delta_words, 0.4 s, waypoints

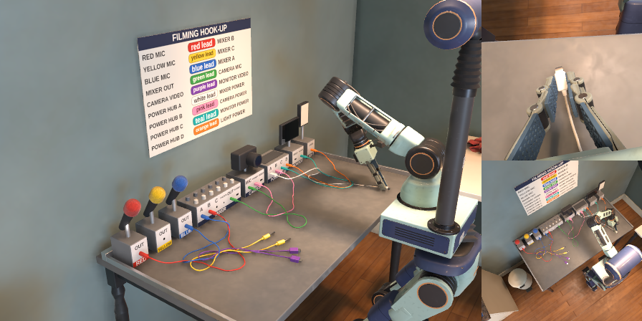R 561 875 1809, 46 87 -20, -40 0 -92, 16. Base. Camera 899, -1 39 92, 100 3 0

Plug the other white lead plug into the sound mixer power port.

R left 9 up 24 near 2 tipaway 0 close 16 B500500500
